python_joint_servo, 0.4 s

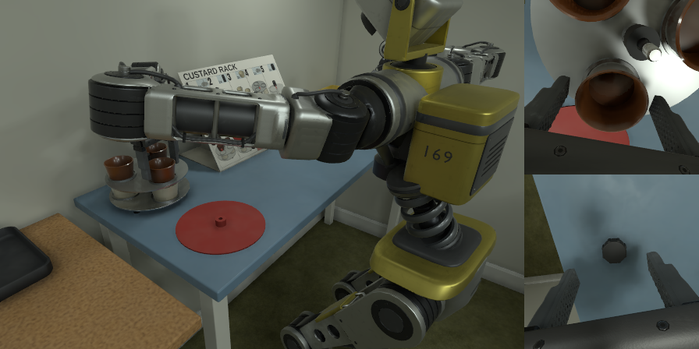R joints 84 91 -81 96 -90 93 -99, 352 -517 87, -1 0 -100, 97 24 -1, 73. L joints 107 58 -109 96 -81 85 -125, 462 310 98, 1 -1 -100, 32 -95 1, 86. Torso joints 349. Base. Camera -244 647 463, 64 -61 -46, -69 -72 0
right.servo_j([1.463, 1.589, -1.421, 1.670, -1.563, 1.618, -1.729])
right.gripper.move(0.073)
left.servo_j([1.875, 1.015, -1.899, 1.680, -1.417, 1.478, -2.187])
left.gripper.move(0.086)
torso.move(0.349)
base.move(0.000, 0.000, 0.000)

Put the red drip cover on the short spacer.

left.servo_j([1.932, 1.010, -1.858, 1.662, -1.378, 1.566, -2.193])
